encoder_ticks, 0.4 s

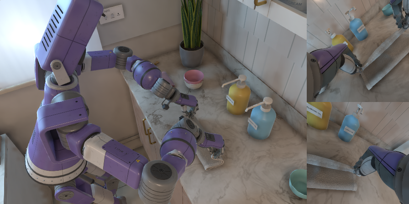R joints 101 61 -106 113 -149 66 -87, 517 -279 74, 11 -4 -99, 93 -34 12, 0, tips 15 37 126, 21 52 126, 4 52 125, -13 47 122. L joints 87 20 -88 97 30 -68 69, 528 -60 74, 11 -4 -99, -94 31 -12, 0, tips 14 -37 125, 21 -51 126, 4 -51 126, -12 -46 122. Torso joints 491. Camera 132 -775 983, 21 68 -70, 92 -38 -9
3199,2747,839,3338,352,2797,1053,0,15,37,126,21,52,126,4,52,125,-13,47,122,3040,2271,1050,3157,2390,1277,2830,0,14,-37,125,21,-51,126,4,-51,126,-12,-46,122,491

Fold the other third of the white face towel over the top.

3136,2767,819,3386,247,2808,1129,0,17,57,119,21,41,122,4,48,124,-13,47,122,2983,2287,1027,3209,2300,1262,2883,0,17,-57,119,20,-39,121,4,-46,123,-12,-46,122,491
